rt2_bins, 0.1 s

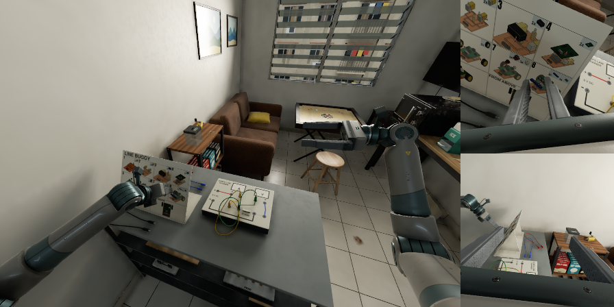R 647 -342 473, 46 88 -16, 89 -46 2, 128. L 676 228 185, 68 -17 -71, 6 -96 28, 28. Base. Camera 143 -10 768, 81 -8 -59, -10 -99 0

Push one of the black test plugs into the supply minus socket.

0 128 128 128 128 128 128 0 127 133 125 120 139 131 200 128 128 128
